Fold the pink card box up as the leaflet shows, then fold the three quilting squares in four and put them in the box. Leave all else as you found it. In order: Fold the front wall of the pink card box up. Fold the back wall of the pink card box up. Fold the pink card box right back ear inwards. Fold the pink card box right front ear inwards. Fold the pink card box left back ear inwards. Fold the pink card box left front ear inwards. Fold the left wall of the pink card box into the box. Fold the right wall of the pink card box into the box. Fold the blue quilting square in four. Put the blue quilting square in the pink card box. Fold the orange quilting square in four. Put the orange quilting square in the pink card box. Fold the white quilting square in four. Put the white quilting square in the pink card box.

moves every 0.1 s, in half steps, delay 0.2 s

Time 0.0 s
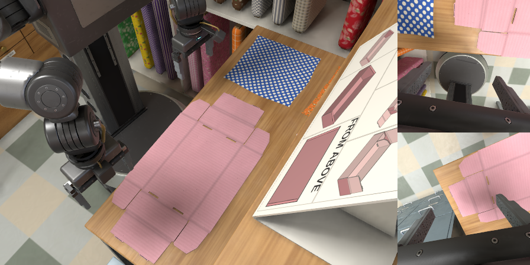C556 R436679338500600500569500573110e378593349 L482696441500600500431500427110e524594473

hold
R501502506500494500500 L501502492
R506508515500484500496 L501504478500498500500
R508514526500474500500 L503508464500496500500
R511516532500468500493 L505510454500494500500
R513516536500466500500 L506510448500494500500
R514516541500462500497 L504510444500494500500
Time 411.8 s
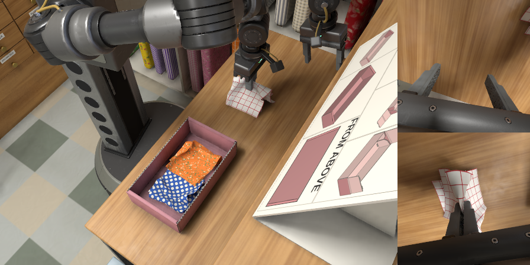C556 R521704425500600500442500419003e494604379 L573697435517598488421521557080e547608499

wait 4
R498490498
R497478495
R495468493
R493466493
R491464493
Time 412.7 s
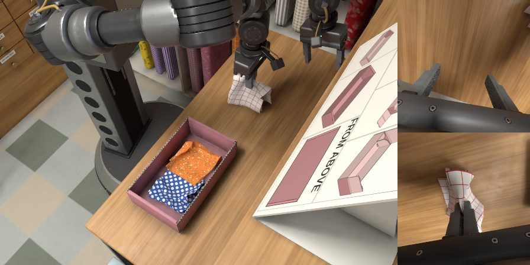C556 R521701424500600500442500419003e493601378 L573697435517598488421521557080e547608499

R493460493
R493460491e481466491
R491460491
R490462488
R490462488
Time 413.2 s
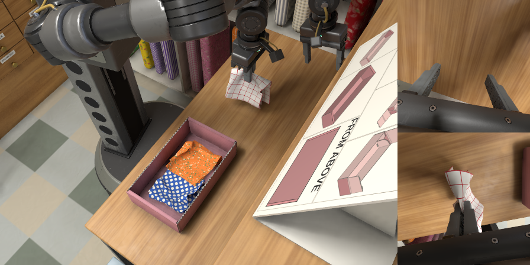C556 R519691422500600500442500419003e489594376 L573697435517598488421521557080e547608499

R490466486
R490470486
R488474484
R485474482
R481476477
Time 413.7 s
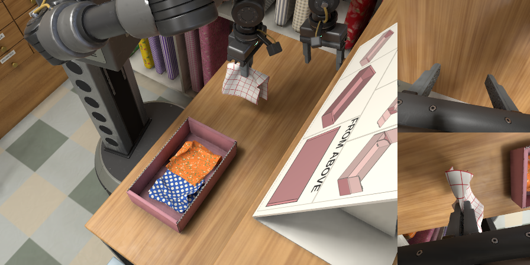C556 R517684419500600500442500419003e485589373 L573697435517598488421521557080e547608499

R478476472
R474476468
R471476465
R471480465e465480466
R471482463
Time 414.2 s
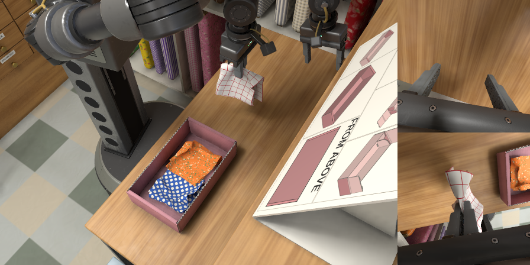C556 R511678413500600500442500419003e478585366 L573697435517598488421521557080e547608499

R469484463
R469486463
R471490463
R473494464
R473498466
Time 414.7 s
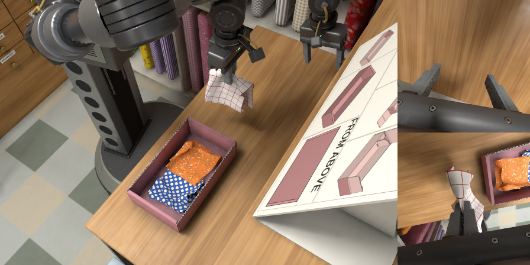C556 R503674403500600500442500419003e470582357 L573697435517598488421521557080e547608499

R475502466
R473506466
R473510466
R471512465e471506467
R471514463e470508469
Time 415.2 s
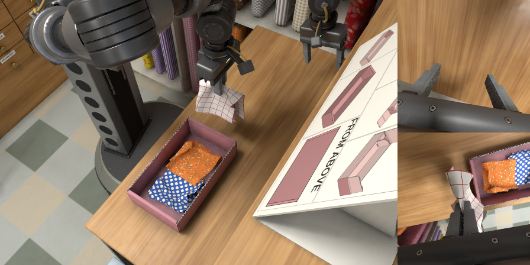C556 R498675396500600500442500419003e463583350 L573697435517598488421521557080e547608499

R473516464e471510467
R473518466e473514468
R474518468e476514470
R476518468e476514472
R478516472e478514474
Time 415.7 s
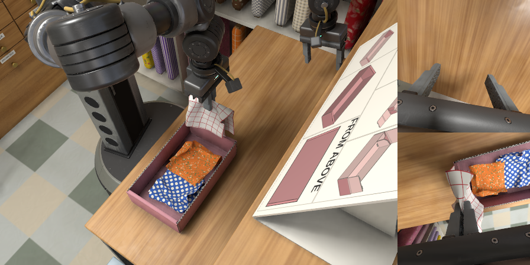C556 R491679387500600500442500419003e456586342 L573697435517598488421521557080e547608499

R480514475e477512476
R483512477e481510479
R487510482e484508483
R491506491e492506489
Re495502495
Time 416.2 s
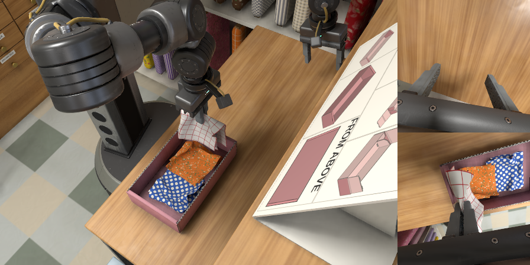C556 R487683381500600500442500419003e451589337 L573697435517598488421521557080e547608499

hold
hold
hold
hold
hold
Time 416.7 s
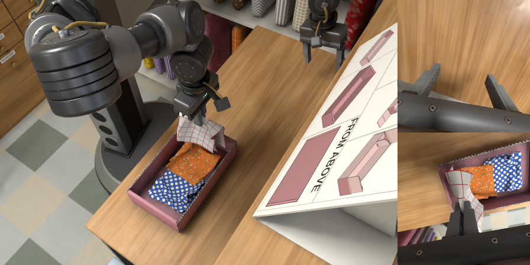C556 R486683381500600500442500419003e451589337 L573697435517598488421521557080e547608499

hold
hold
hold
hold
hold
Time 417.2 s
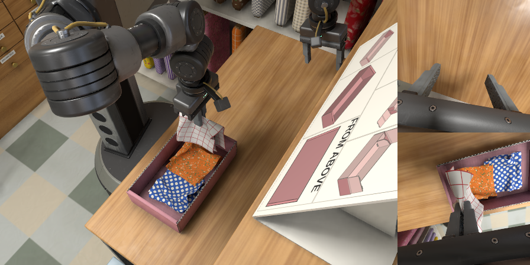C556 R486683381500600500442500419003e451589337 L573697435517598488421521557080e547608499

hold
R498508498502500498500
R497518495
R495528495502500498500
R497532495502500498500
R497532493503500496500
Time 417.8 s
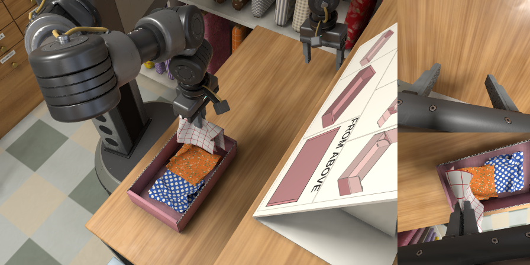C556 R486686380500600501442501419003e451592335 L573697435517598488421521557080e547608499

R495534493505500497500
R493532493
R493530493505500497500
R493526491505500497500e486520484
R492524489505500497500
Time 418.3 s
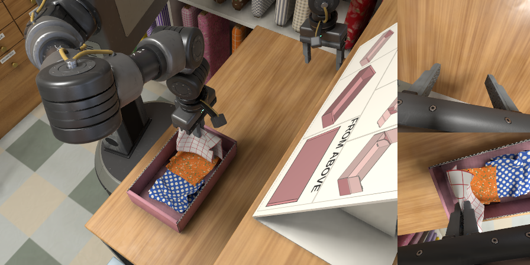C556 R485694378503600504442505419003e450599331 L573697435517598488421521557080e547608499

R490522486505500497500
R488520484507500495500
R487520482507500495500
R487520480507500495500
R487520482507500495500
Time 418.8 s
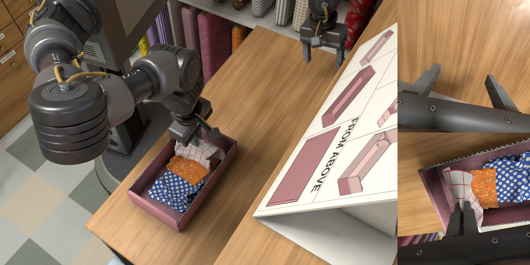C556 R482699375506599509442511419003e444604326 L573697435517598488421521557080e547608499

R485520482507502495500
R485520482507500495500
R487520480507500495500
R487518480507500495500
R487520480507500495500
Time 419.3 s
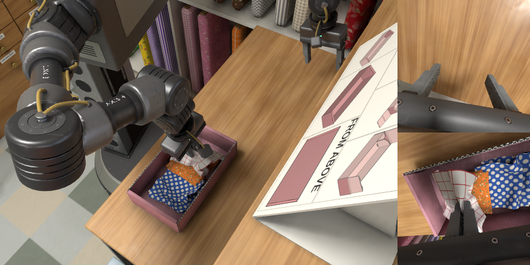C556 R479704370510598514443517420003e433612320 L573697435517598488421521557080e547608499

R485518480507500495500e444542480
R485518480507500495500
R485518482507500495500
R487518482505500495500
R487516482505500495500
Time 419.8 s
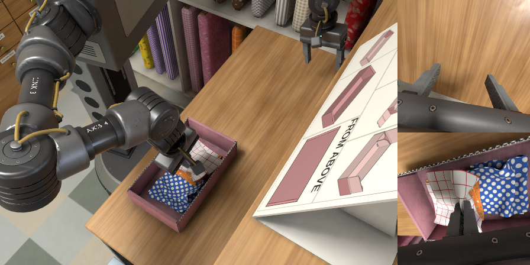C556 R475709366514597520444524421003e421620316 L573697435517598488421521557080e547608499

R487514482505500497500
R486514484507500497500
R486514484507500497500
R488514484505500495500
R489512482505500497500
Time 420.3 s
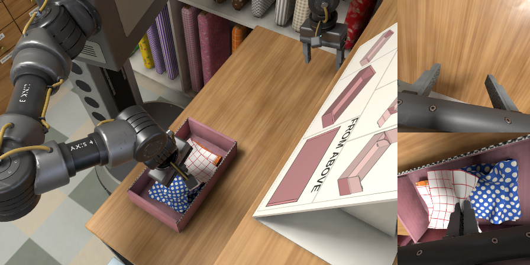C556 R472712361517596524444529422003e411625315 L573697435517598488421521557080e547608499

R490512484505500497500
R490510486
R492510489503502496500
R493506491
R495504495502500498500
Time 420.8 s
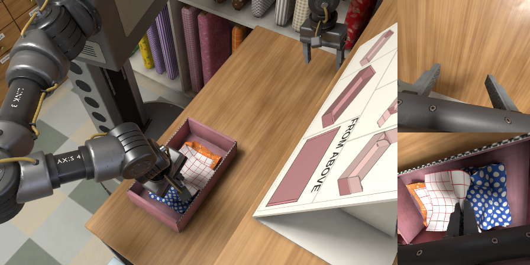C556 R470715358520594527445534424003e404628315 L573697435517598488421521557080e547608499

hold
R500500500
hold
hold
hold
R500500500500500500510
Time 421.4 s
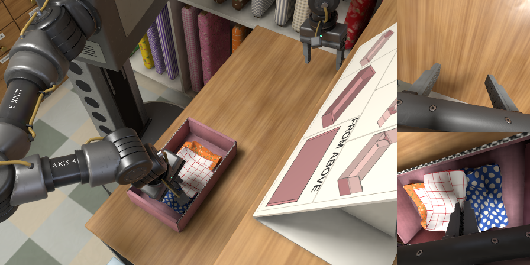C556 R469716357520594528445534424003e403629315 L573697435517598488421521557080e547608499

R500498500500500500505
R500498500500500500511
R500496502
R500496502500500500511
hold
R500498500
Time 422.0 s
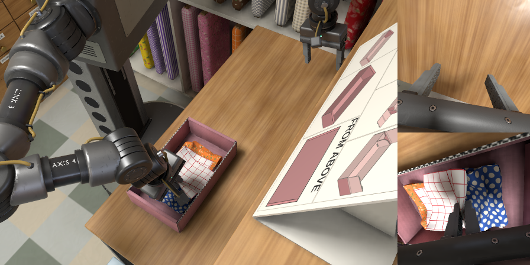C556 R469715357520594528445534424018e402629315 L573697435517598488421521557080e547608499

R498498498498500502500
R499498496
R497498493493500503500
R493500493493500505500
R491500491491500507500
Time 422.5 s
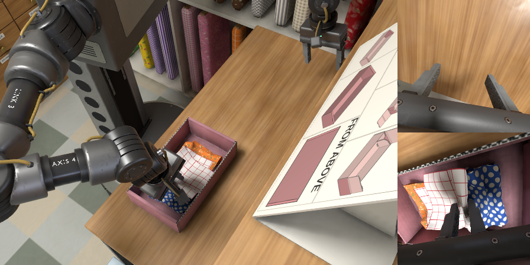C556 R469715356519595526445532423018e403628315 L573697435517598488421521557080e547608499

R492500489489500508500
R492498489489500508500
R492498489489500508500
R492498489491500507500
R494498489491500507500e512500498
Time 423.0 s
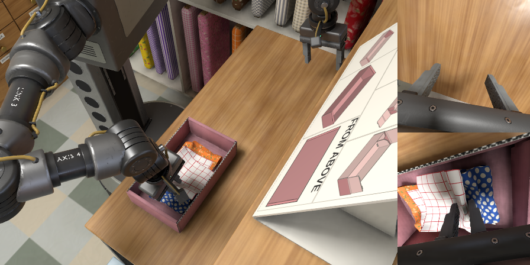C556 R467715354514597519443523421018e407626315 L573697435517598488421521557080e547608499

R493498491491500507500
R493498491491500507500
R493498491493500505500
R493496491493500505500
R493496493493500505500
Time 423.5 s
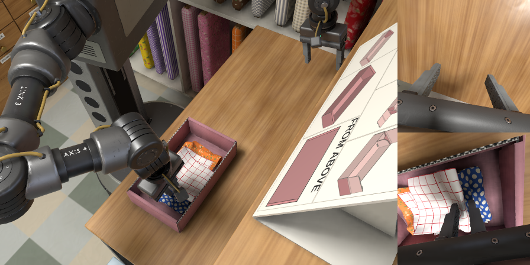C556 R465714352508599512442514420018e410626315 L573697435517598488421521557080e547608499

R495494493493500505500
R495492495493500505500
R497486495495500503503
R497480495495500503500
R497474495495500503506
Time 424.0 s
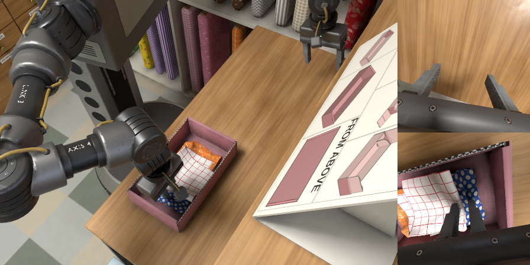C556 R464713350504600506442508419018e413624315 L573697435517598488421521557080e547608499

R496472497495500503500
R498472498495500503505
R500474500
R504474503496500501506
R505474505498500502500e515476506
